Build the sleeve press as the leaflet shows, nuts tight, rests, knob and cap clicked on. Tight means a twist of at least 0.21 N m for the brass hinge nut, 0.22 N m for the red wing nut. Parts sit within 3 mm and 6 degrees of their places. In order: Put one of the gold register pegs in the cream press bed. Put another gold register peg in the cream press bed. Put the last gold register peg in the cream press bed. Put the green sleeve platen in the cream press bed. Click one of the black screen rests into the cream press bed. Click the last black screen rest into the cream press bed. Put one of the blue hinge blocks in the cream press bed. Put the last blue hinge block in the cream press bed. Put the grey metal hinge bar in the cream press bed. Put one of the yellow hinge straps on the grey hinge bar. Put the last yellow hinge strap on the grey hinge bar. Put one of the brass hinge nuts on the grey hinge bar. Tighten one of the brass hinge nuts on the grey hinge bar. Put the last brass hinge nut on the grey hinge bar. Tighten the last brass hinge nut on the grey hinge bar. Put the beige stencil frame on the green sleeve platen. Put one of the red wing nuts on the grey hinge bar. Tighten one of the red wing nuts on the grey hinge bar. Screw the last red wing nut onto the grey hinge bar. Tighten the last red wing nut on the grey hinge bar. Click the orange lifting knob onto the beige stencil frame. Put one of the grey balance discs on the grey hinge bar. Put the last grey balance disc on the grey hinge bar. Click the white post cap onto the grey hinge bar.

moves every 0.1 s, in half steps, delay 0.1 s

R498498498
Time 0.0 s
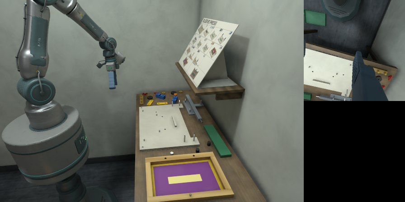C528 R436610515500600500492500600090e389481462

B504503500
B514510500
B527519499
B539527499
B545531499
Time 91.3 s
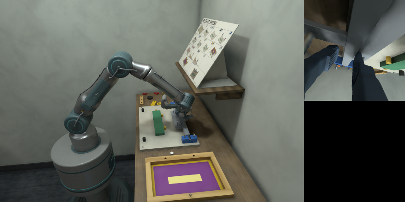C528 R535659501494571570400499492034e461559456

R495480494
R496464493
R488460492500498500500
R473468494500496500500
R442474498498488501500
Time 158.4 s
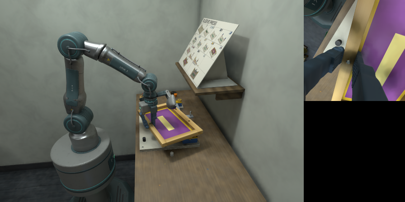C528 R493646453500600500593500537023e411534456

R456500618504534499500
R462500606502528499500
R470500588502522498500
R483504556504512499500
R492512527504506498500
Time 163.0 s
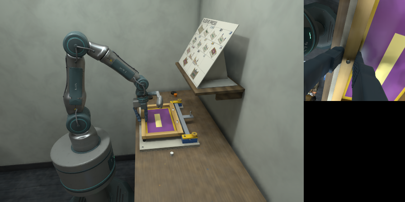C528 R482660485502600499600498507023e412534463

R498460500
R498460500
R500464498
R500474500
hold
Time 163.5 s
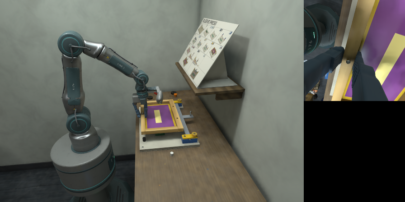C528 R482651485502600499600498507023e406533461

hold
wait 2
R500496498
R500498496
hold
R498496498
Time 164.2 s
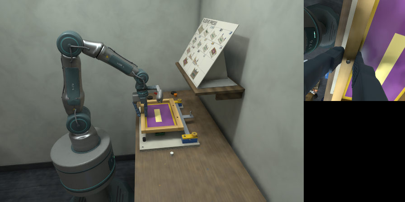C528 R482651485502600499600498507023e406533461

hold
hold
hold
R498496500500500496500
hold
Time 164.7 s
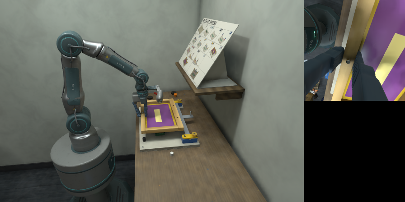C528 R482651485502600499600498507023e406533461

R498500500
R498506500
R498508500
R498508500
R498508500
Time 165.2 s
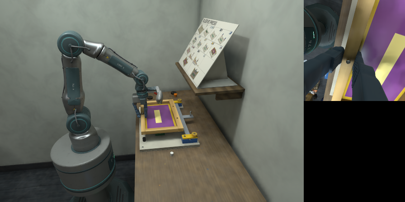C528 R482653485503600499600498507023e406533461

R498508500
R500506500
R500506498
R500508498
R498508500500500496500
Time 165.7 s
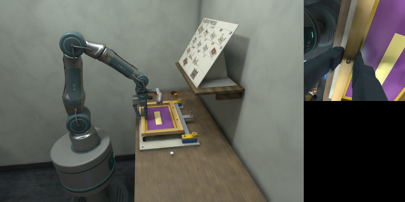C528 R482656485503600499600497507023e409534462

R498508500
R498508500
R498508498
R498508498
R498506500
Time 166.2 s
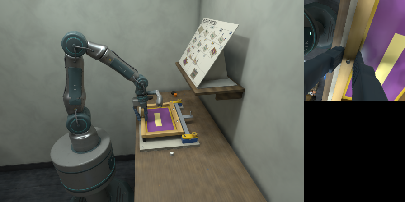C528 R482660485503600499600497507023e410534463

R500506500
R500504500
hold
hold
R498500498500500500511
R498498500
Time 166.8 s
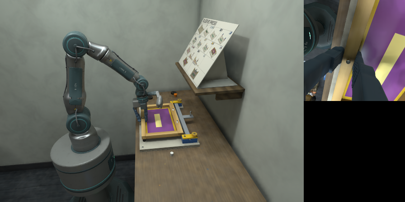C528 R482661485503600499600497507023e411534463

R500498500500498498500
R502494500
R500476498
R500460500
R498460500498488498500
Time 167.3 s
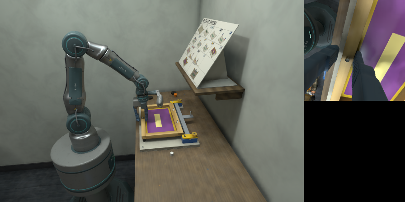C528 R483658485503600499600497508034e411534463

R498474504494472498500
R501480512490452495500
R503482525489434493500
R504482536492426490500
R506484544493424489518
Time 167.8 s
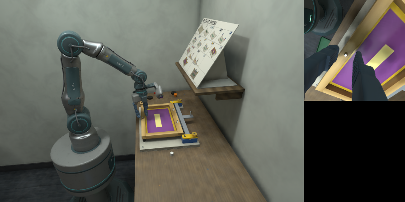C528 R483652489509599494589494546034e405533462

R506486552495424487500
R505488561497424486500
R503490568500426487500
R505492572502426487500
R503494578505426486500
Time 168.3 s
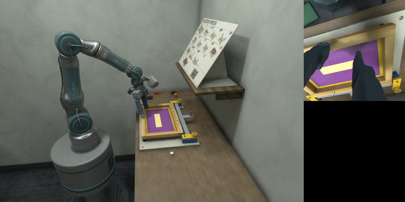C528 R485649504522597501539490591052e402533463

R501496585505426485500
R498496590504428485500
R498498593506430486500
R495500597507430486500
R493504599507432485500
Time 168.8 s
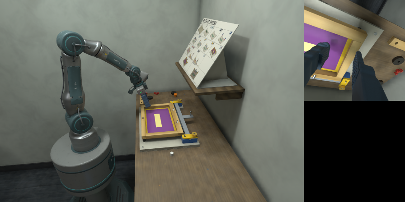C528 R485649527528594521474486596052e404533466

R491504604508436484500
R489506605508438485500
R486508606509440486500
R485510607510442484500
R481512603512446484500
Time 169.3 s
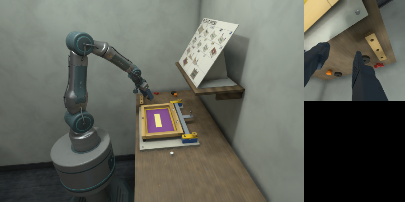C528 R482651554523589540425490565052e411536475

R477514603512450484500
R478516601514454485500
R476520599513454487500
R472522598514454489500
R468524594515454491500
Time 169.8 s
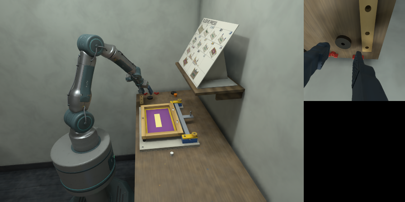C528 R476656581513582556403498526052e419541488

R469522579515460494500
R477518558512470498500
R487508530506484500500
R495500512504494500500
hold
